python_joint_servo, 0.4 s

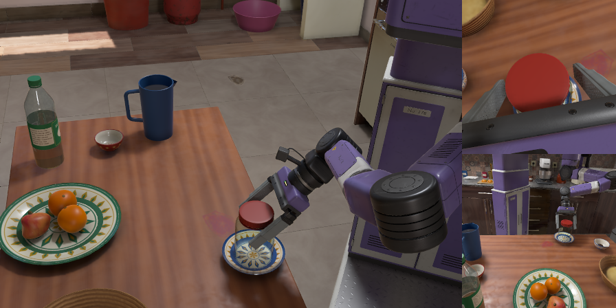R joints 16 92 115 141 152 84 72, 472 -443 110, 34 -60 -72, -87 -49 0, 110. Torso joints 352. Camera 1371 -189 964, -77 -26 -58, -34 94 3
arm.servo_j([0.277, 1.608, 2.005, 2.458, 2.654, 1.458, 1.257])
arm.gripper.move(0.110)
torso.move(0.352)

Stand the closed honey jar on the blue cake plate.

arm.servo_j([0.222, 1.804, 1.702, 2.472, 2.181, 1.388, 1.374])
